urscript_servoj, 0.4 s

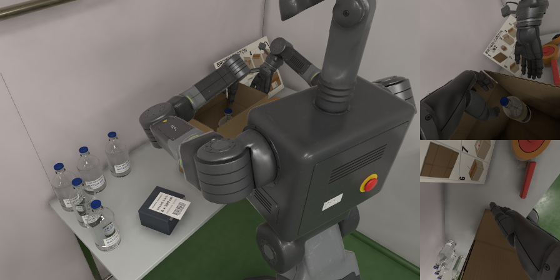R joints 54 27 -24 53 72 -96 99, 586 -217 981, 5 96 -29, -1 -29 -96, 28, tips 55 104 74, 26 140 101, 4 154 102, -18 145 97, -40 123 85. L joints 72 3 -76 84 31 -76 60, 535 -120 1027, 14 -4 -99, -94 31 -14, 48, tips 15 -16 124, 24 -78 126, 6 -79 125, -10 -40 66, -21 -39 60. Torso joints 379. Base. Camera -367 460 1705, 67 -37 -64, -50 -87 -2
servoj([0.9418, 0.4707, -0.4255, 0.9231, 1.2578, -1.6735, 1.7347]) # right
rq_move(180) # right
set_thumb([0.055, 0.104, 0.074]) # right
set_index([0.026, 0.140, 0.101]) # right
set_middle([0.004, 0.154, 0.102]) # right
set_ring([-0.018, 0.145, 0.097]) # right
set_little([-0.040, 0.123, 0.085]) # right
servoj([1.2506, 0.0582, -1.3312, 1.4618, 0.5444, -1.3211, 1.0482]) # left
rq_move(129) # left
set_thumb([0.015, -0.016, 0.124]) # left
set_index([0.024, -0.078, 0.126]) # left
set_middle([0.006, -0.079, 0.125]) # left
set_ring([-0.010, -0.040, 0.066]) # left
set_little([-0.021, -0.039, 0.060]) # left
set_torso([0.379])
set_base([0.000, 0.000, 0.0000])

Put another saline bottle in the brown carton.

servoj([0.9416, 0.4710, -0.4254, 0.9272, 1.2577, -1.6744, 1.7384]) # right
set_index([0.027, 0.143, 0.097]) # right
set_ring([-0.017, 0.145, 0.097]) # right
set_little([-0.039, 0.123, 0.085]) # right
servoj([1.3107, 0.2647, -1.1979, 1.7557, 0.7134, -1.4992, 1.0291]) # left
rq_move(130) # left
set_middle([0.006, -0.078, 0.125]) # left
set_ring([-0.010, -0.040, 0.065]) # left
set_torso([0.378])
set_base([0.000, 0.000, -0.0001])
